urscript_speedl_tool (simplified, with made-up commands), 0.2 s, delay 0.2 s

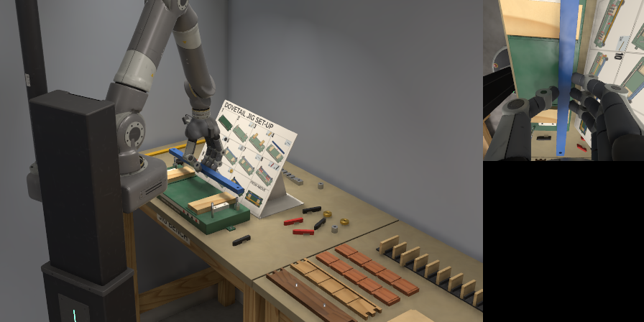R -125 927 2064, 2 100 0, 80 -2 59, 18, tips 0 -20 174, 30 21 178, 0 21 177, -30 21 178. Base. Camera 1053, 0 40 91, 100 0 0

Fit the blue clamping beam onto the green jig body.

speedl(in_tool([-0.001, -0.001, 0.014, -0.01, 0.02, 0.00]), a=5)
rq_move(249)
set_thumb([0.000, 0.000, 0.000])
set_index([0.000, 0.000, 0.000])
set_middle([0.000, 0.000, 0.000])
set_ring([0.000, 0.000, 0.000])
set_base([0.000, 0.000, 0.00])
